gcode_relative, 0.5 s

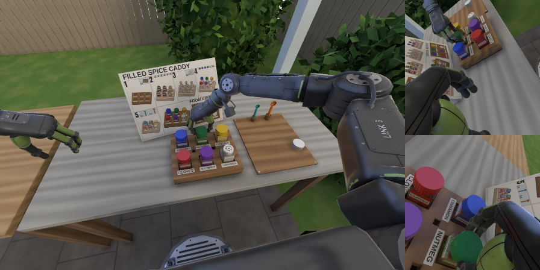R 511 -86 101, -1 -2 -100, 15 99 -2, 42, tips 15 16 124, 24 73 125, 6 73 125, -10 43 56, -22 42 51. L 412 333 212, -1 0 -100, -17 99 0, 61, tips 15 -9 125, 24 -85 126, 6 -85 125, -10 -40 66, -21 -39 60. Base. Head -11 50. Camera 98 -14 572, 63 -12 -77, -19 -98 0

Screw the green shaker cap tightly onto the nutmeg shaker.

T1 G91 G1 X0.2 Y-0.9 Z-0.8 A-0.4 B-0.4 C-30.9 S27.9
T1 M100 (ring) 0.1 -0.2 -0.9
T2 G91 G1 X0.0 Y0.4 Z-0.2 A0.0 B0.0 C0.0 S61.1
